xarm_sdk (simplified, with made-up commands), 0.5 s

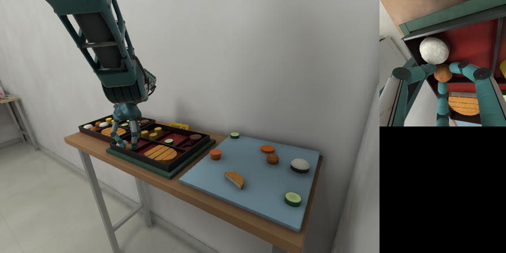R 326 330 29, -25 -15 -96, 71 -70 -8, 29, tips 0 -22 153, 20 11 153, -21 12 152. Base. Camera -25 -260 345, 71 60 -38, 61 -78 -9
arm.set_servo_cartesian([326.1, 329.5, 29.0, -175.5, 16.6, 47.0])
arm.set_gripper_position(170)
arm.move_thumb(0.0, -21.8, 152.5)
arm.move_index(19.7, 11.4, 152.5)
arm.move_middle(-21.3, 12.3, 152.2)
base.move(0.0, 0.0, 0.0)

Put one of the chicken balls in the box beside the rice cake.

arm.set_servo_cartesian([326.1, 329.4, 29.5, -175.5, 16.5, 47.0])
arm.set_gripper_position(206)
arm.move_thumb(0.0, -25.4, 152.9)
arm.move_index(22.8, 13.0, 153.0)
arm.move_middle(-24.4, 13.9, 152.5)
base.move(-0.1, 0.0, 0.0)
